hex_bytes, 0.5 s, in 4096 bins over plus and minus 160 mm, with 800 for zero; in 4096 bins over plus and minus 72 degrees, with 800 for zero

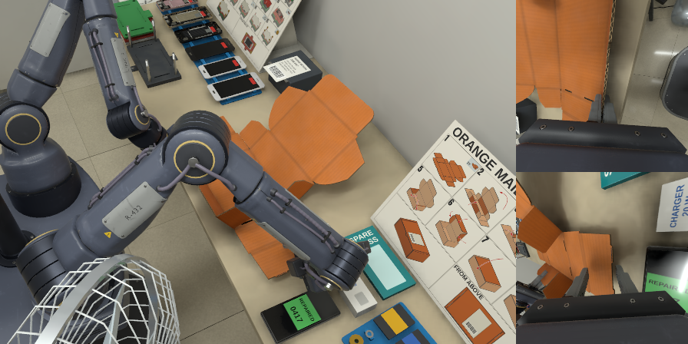R 103 919 554, -27 80 53, 36 59 -72, 50. L -132 930 805, 52 84 14, -73 53 -44, 3. Base. Camera 977, 2 76 65, 100 -3 0

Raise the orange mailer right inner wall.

80766A75F7C28008028C9800800800800800800FFF800800800
